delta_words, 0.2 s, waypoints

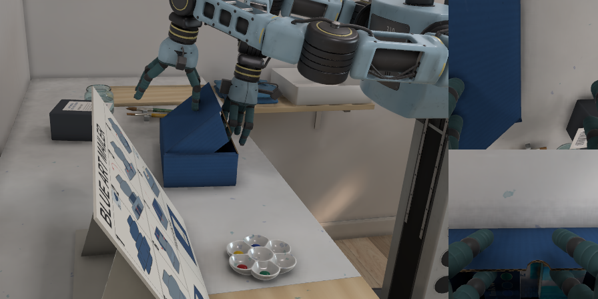R 40 413 1111, -17 98 -3, 15 -1 -99, 50, tips 19 -33 131, 19 33 131, -19 33 131, -19 -33 131. L -107 318 1072, -21 97 14, -97 -19 -14, 110, tips 18 67 131, 19 -60 133, -19 -65 131, -19 66 131. Base. Camera 486, 2 38 92, 100 -5 0

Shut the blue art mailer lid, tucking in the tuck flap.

R right 1 down 1 near 3 ccw 1 tipleft 3 open 1t500499499i500500500m500500500r500499500 L left 1 down 31 tipnear 1 tipright 1 open 2i500491497m500499500r500501500 B500500500
